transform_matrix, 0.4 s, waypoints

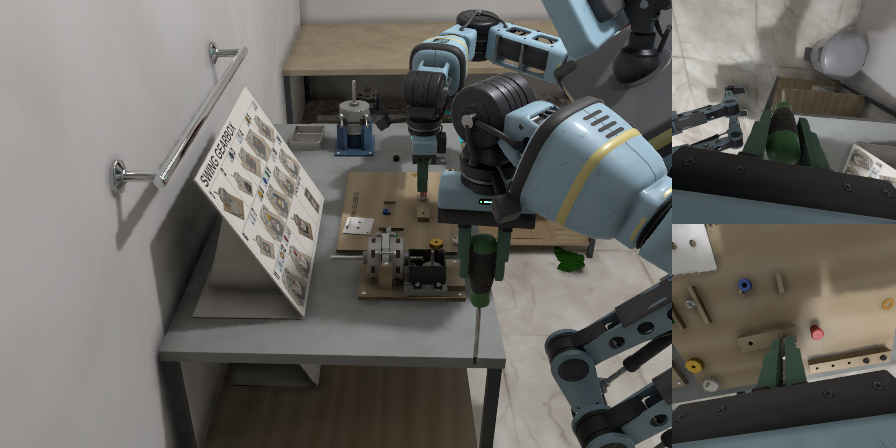R 457 -215 62, 0 0 -100, -6 -100 0, 5. L 441 349 236, -1 0 -100, 98 -19 -1, 32. Base. Camera 596 1053 721, 3 -86 -51, -100 -1 -3
right matrix: 0.998 -0.058 -0.004 0.457 -0.058 -0.998 -0.003 -0.215 -0.004 0.003 -1.000 0.062; gripper: 0.005
left matrix: 0.194 0.981 -0.012 0.441 0.981 -0.194 0.002 0.349 0.000 -0.013 -1.000 0.236; gripper: 0.032
base: 0.000 0.000 0.000

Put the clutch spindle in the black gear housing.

right matrix: 0.998 -0.058 -0.004 0.457 -0.058 -0.998 -0.004 -0.214 -0.004 0.004 -1.000 0.080; gripper: 0.000
left matrix: 0.194 0.981 -0.013 0.441 0.981 -0.194 0.002 0.349 0.000 -0.013 -1.000 0.237; gripper: 0.000
